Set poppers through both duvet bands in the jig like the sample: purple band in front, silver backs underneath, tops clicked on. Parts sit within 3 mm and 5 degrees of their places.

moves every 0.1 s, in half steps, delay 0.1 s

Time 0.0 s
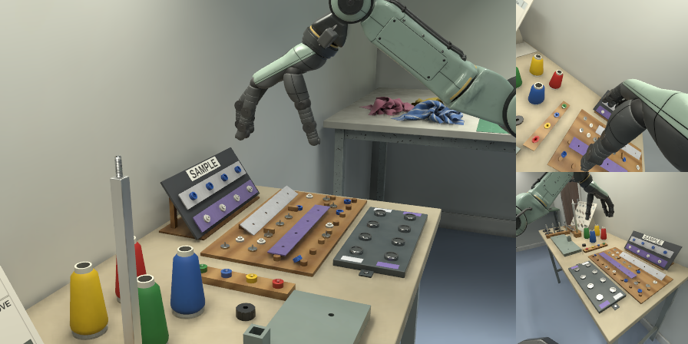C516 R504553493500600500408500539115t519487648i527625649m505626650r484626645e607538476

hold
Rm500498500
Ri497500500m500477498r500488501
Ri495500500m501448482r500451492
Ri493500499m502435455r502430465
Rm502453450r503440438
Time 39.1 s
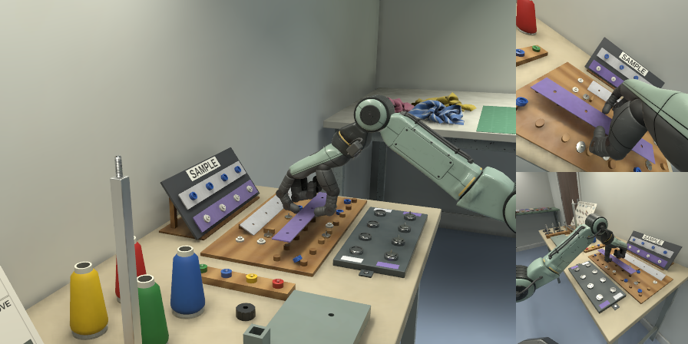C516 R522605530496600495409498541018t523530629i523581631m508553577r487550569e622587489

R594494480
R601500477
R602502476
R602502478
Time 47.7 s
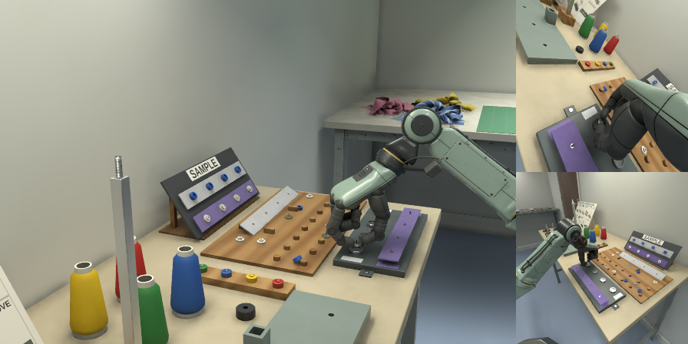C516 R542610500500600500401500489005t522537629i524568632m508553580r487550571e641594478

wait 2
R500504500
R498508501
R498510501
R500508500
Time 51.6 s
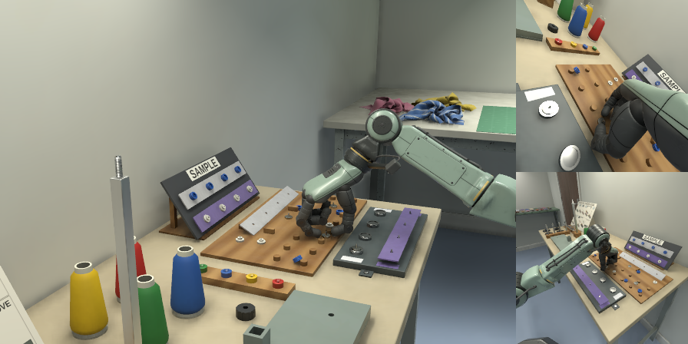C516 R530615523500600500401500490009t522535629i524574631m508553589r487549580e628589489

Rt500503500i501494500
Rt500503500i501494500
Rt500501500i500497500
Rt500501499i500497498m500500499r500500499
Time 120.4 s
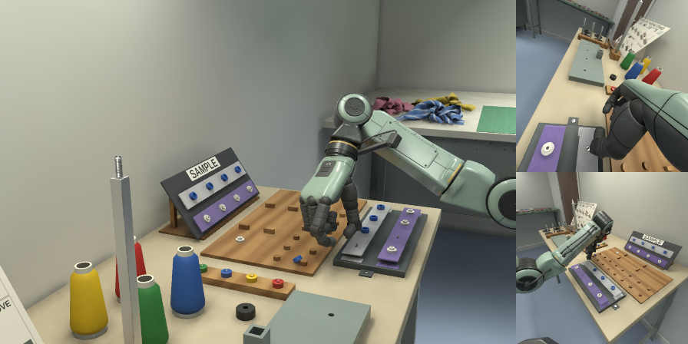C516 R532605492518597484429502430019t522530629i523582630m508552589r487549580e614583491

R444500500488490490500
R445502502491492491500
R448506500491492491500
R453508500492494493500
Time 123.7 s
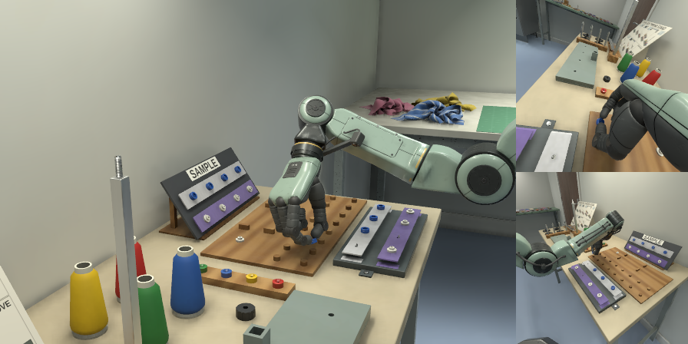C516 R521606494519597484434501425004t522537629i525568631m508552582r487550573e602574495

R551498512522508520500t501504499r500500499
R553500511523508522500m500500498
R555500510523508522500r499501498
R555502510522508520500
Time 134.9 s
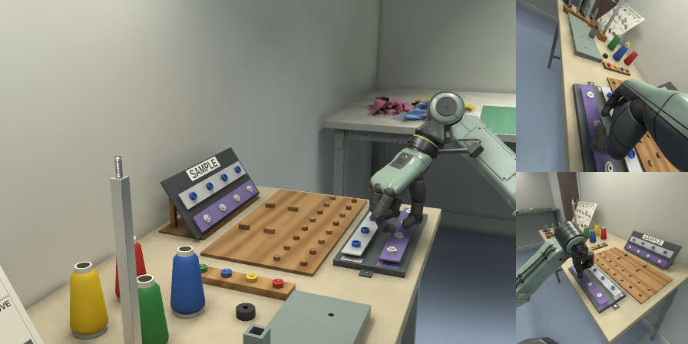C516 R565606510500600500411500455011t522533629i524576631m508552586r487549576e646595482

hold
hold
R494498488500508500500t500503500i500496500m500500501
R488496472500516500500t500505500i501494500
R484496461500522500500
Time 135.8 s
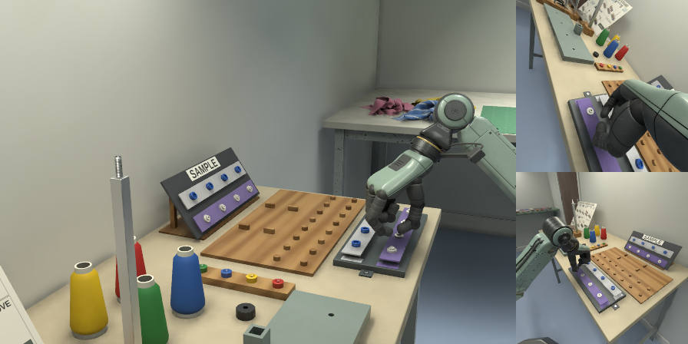C516 R560605500500600500403500477001t522540629i525569631m508552589r487549579e650596476

R489508474501514502500t500504500i501495500
R494506488501506502500t500505500
Rt500505500
Rt500505499i500499499
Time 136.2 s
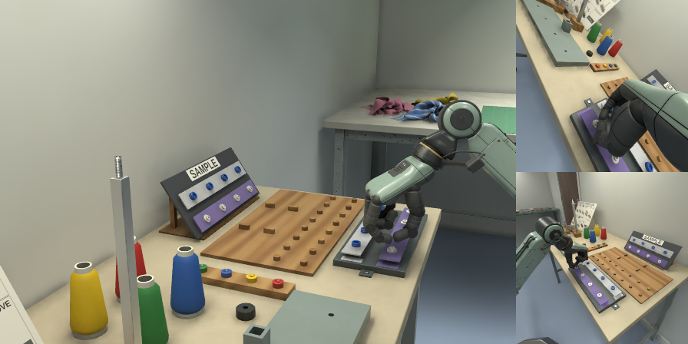C516 R558606494500600500401500489000t522544629i525563631m508552589r487549579e653596473

Rt500505499
Rt500501499i500498499
Rt500501499i500497499m500500498r500500498
R502502499m500500496r500500496
R502512499
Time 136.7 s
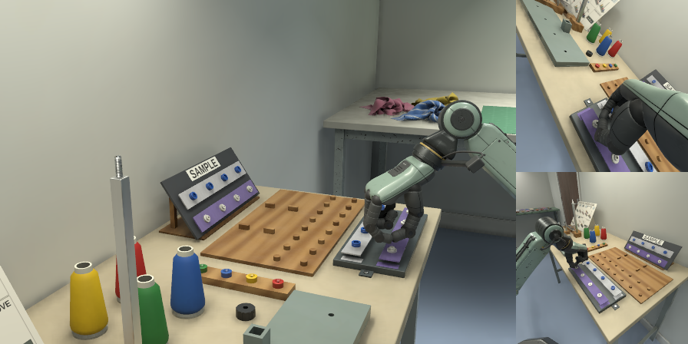C516 R558606494499600500401499489000t522547629i525562631m508552588r487549578e653596473

R502520499499502498500m500500496r500500497
R500524500t501502499r500501498
R500526500500500500500m500501497r500501498
R502534499t500503499i500498499
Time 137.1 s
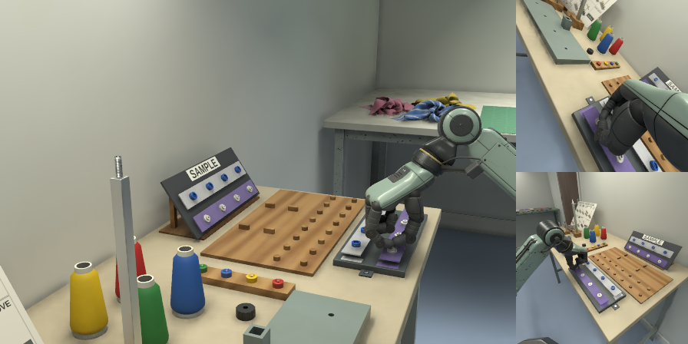C516 R558609494500600500401500490000t522546628i526561629m508552584r487549574e655596472

R502540499t501505499i501496499m500500498r500500498
R502540499t501506499m500500496r500501497
R502536499
R502526499i500495500m500500496r500501497
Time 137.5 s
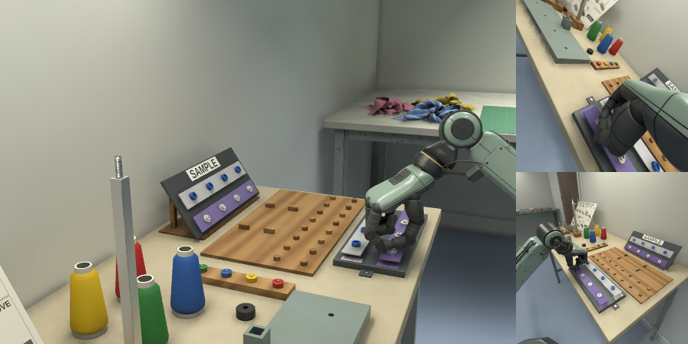C516 R558610494498600500401498490000t522546626i526561627m508553581r487550572e655596472

R504514498m500501497r500501497
R502500499
R504488503i500496500
R508486516m500500499
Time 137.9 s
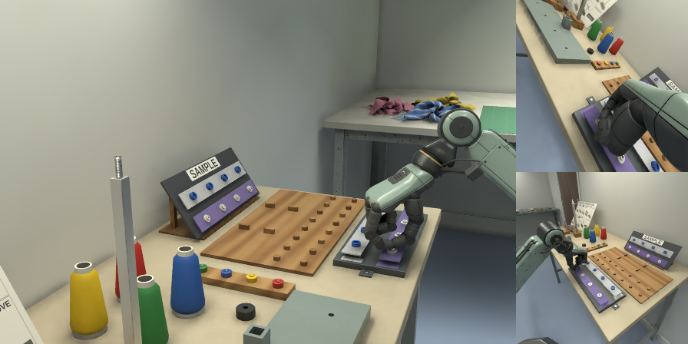C516 R558609494500600500401500490000t522547628i526561629m508554577r487551568e654597472

R513488529i501496498r499500499
R520494542
R522498550
R522498550
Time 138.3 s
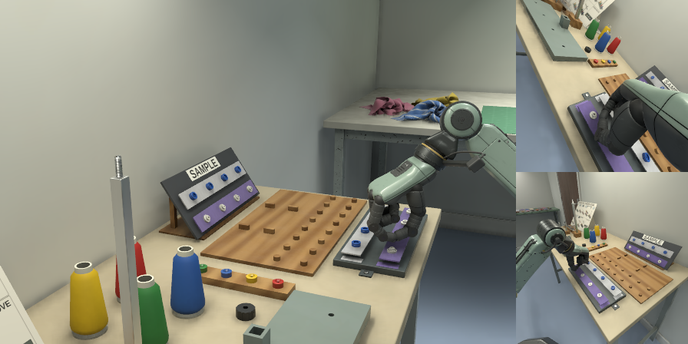C516 R562607501500600499401500490000t522547628i526561630m508554576r486552567e653596474

R521500545
R516506535t501504498i500497498m500501499r500501499
R509514522t501501499i500500499m500500501r500500501
R506522511m500499503r501499503
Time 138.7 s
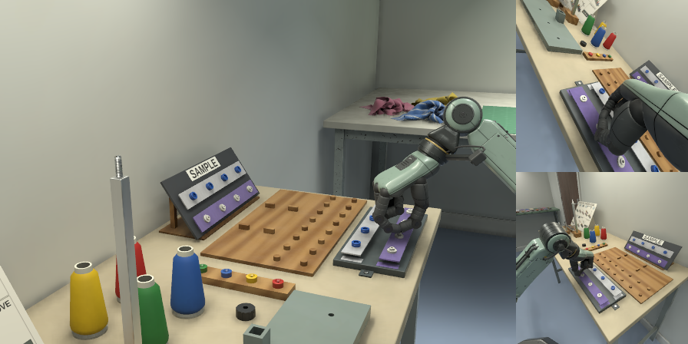C516 R565608509500600499401500489000t522547628i526561630m508554576r486552567e653596475

R502526504t500501499m500499505r501498504
R502532499t500502500i500498500m500499505r500498504
R502538499t501504500i501496500m500500502r500499502
R502538499t501505500i501495500m500500498r500501499
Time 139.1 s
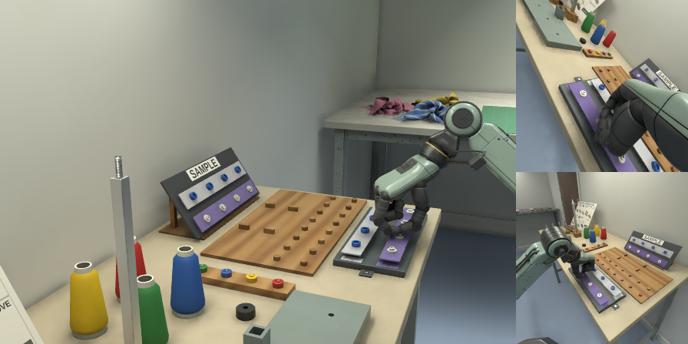C516 R566610511499600500401499490000t522547626i526562627m508553581r486550571e654596474

R502536499t501506500r500501497
R502526499m500500497
R502514499m500501498r500501498
R502498499
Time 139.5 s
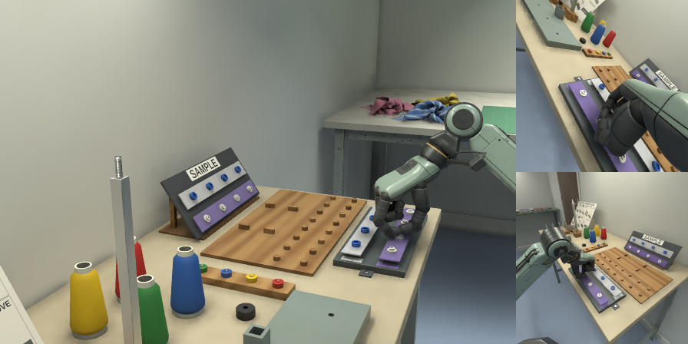C516 R566610511499600500401499490000t522547626i527562628m508553578r486551569e654596474

R503486501m500501499r500501499
R507486514m500500499
R513490529i500495498
R518496543
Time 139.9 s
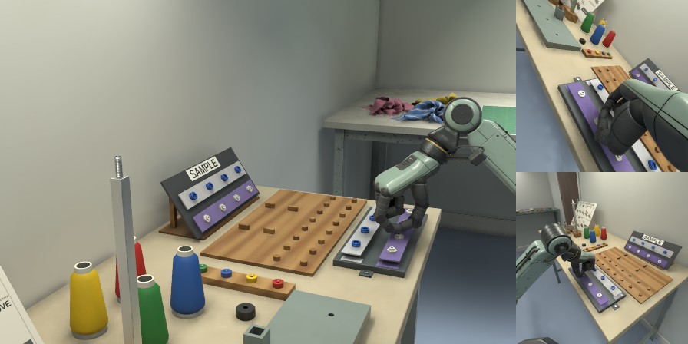C516 R566608512500600500401500490000t522548628i526561630m508554576r486552568e653596476

R520498551
R522498551
R522500547
R516506535t501503498i500497498m500501498r500501498
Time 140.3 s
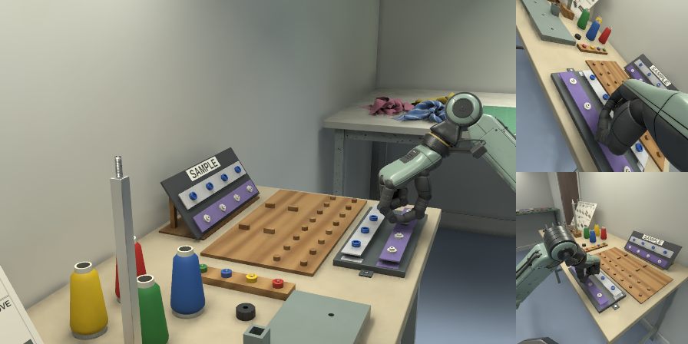C516 R571607523500600499401500490000t522547628i526561630m508554576r486552568e651596479

R509514522t501501499i500500499m500500501r500499500
R503520510m500499503r500499503
R501524502t500501500m500499505r500498505
R500532500t500502500m500499505r500499504
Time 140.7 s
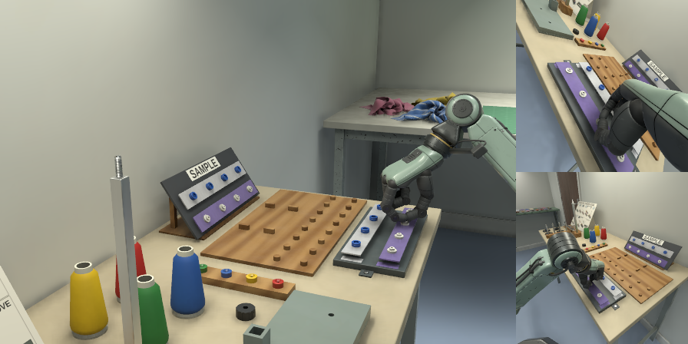C516 R573609528500600499401500489000t522547627i526562629m508554577r486551568e651596481

R500538500t501504500i501496500m500500502
R500538500t501505500m500500499r500500499
R502534499i500495501m500500497r500501497
R502526499m500500497
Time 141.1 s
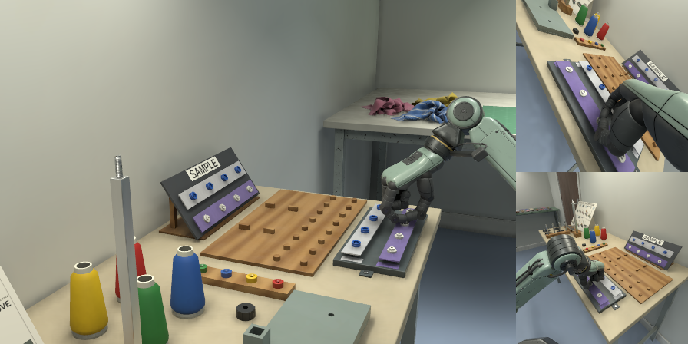C516 R573610528499600500401499490000t522547626i527562627m508553580r486550571e652596480

R502514499m500501497r500501498
R503498501r500501498
R502486504
R507486514
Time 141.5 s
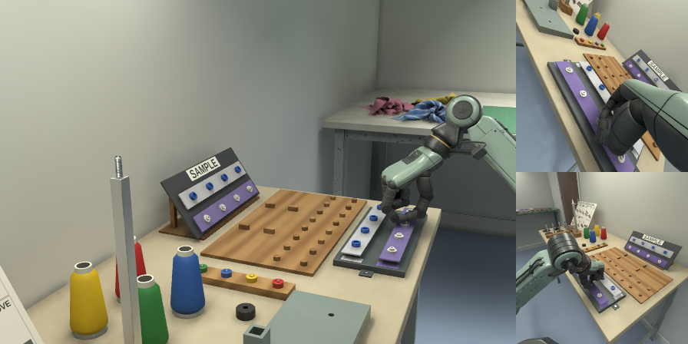C516 R573609528500600500401500489000t521547628i526561629m508554576r486552568e651596481

R513490529
R520496542
R522498550
R522498550
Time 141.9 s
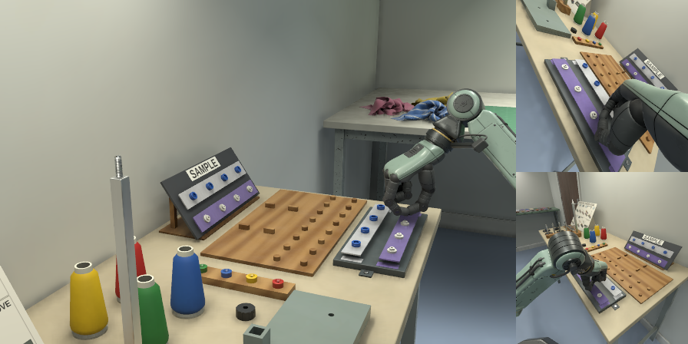C516 R576607534500600500401500490000t521547628i525561630m508554576r486552567e650595484

R520500546
R515506533t501504498i500497498m500501498r500500499
R509514522t501501499i500500499m500500501r500499501
R504520512m500499503r500499503
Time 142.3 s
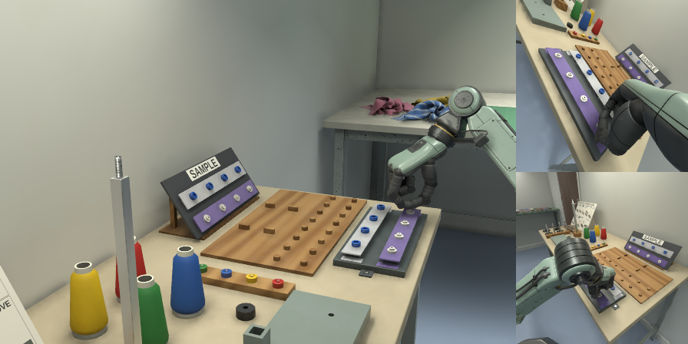C516 R580608544500600499401500489000t521547628i525561630m508555575r486552567e649594490

R502526504m500498505r500498504
R502532499m500499505r500499504
R502538499t501504499i501496500m500500502r500499502
R500538500m500501499r500501499
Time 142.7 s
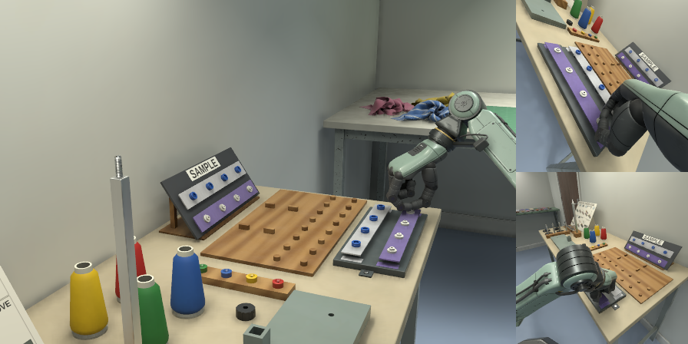C516 R581610545499600500401499490000t522547626i526562627m508553580r486550571e649594489

Rt501505500i500495501m500500497r500501497
R502524499m500500497
R502512499m500501497r500501498
R502498499
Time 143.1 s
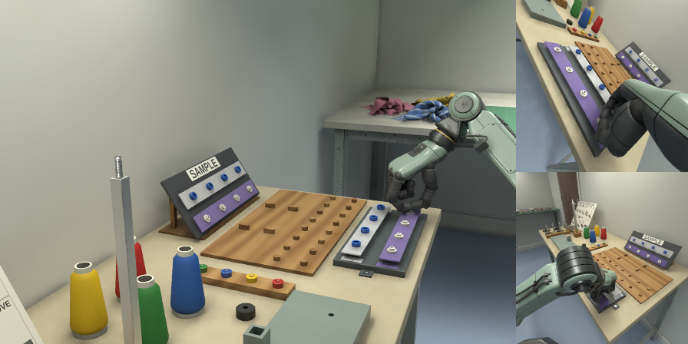C516 R580610545499600500401499490000t522547626i526562627m508553578r486551569e649594489

R502486499
R502486499r500500499
Ri501496498
hold
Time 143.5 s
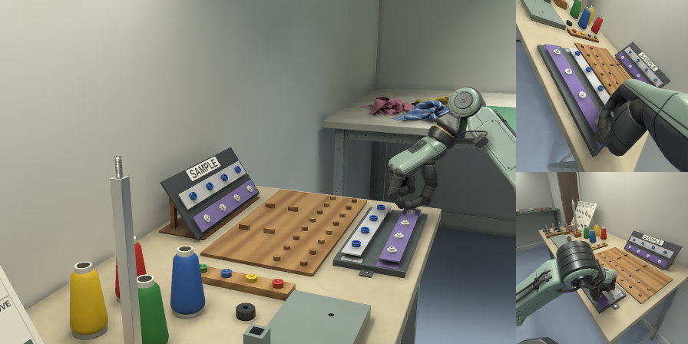C516 R581608545500600500401500490000t521547628i525561630m508554576r486552568e648594490

hold
R488500506
R476498510
R464498514t501504499i500497499m500500498r500501499
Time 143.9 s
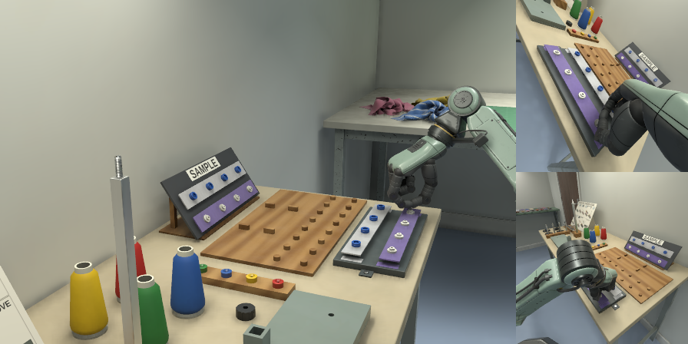C516 R580608546500600500401500490000t521547628i526561630m508554576r486552567e648594491

R457498521t501501500i499500500m500499501r500500501
R453498522i500501500m500499503r500499503
R453498522t501501499m500499505r500498504
R464506517503500501500i501499499m500499504r500498504
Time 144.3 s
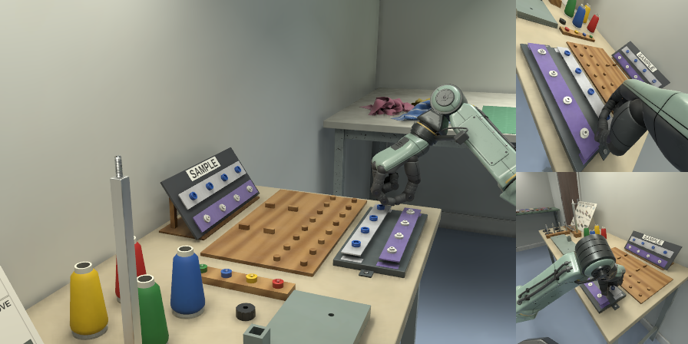C516 R571607550500600499401500489000t522547628i525562630m508553577r486552568e642591496

R476514510m500500503
R488520504m500500502
R498524501i500499500r500500501
R502530499t501502500i500499501m500500501r500500501
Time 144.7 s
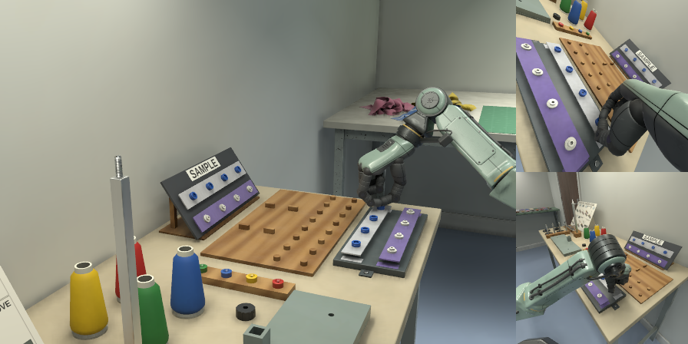C516 R565609552500600500401500489000t522547628i526562629m508553581r486550572e640590498

R502538499t501504499i500497500m500500499r500501500
R502538499t501506499i500496500m500500497r500501497
Rt501506500
R503526501m500500497r500501497
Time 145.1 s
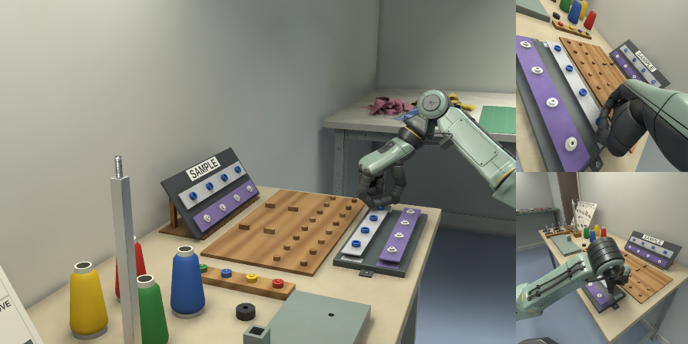C516 R565610552499600501401499489000t522547626i526561627m508553580r486551571e640590498

R503514501m500501497r500501498
R502498499
R501486497499500498500
R494486485m500500499r500500499
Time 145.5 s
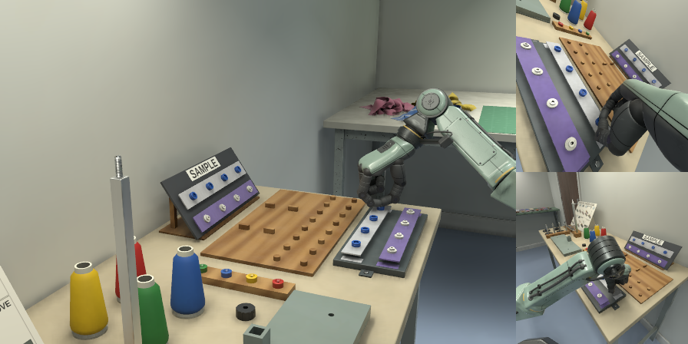C516 R565609552500600500401500489000t521547628i526561629m508554577r486552568e640590498

R487490471
R481496456
R478496449
R478498449
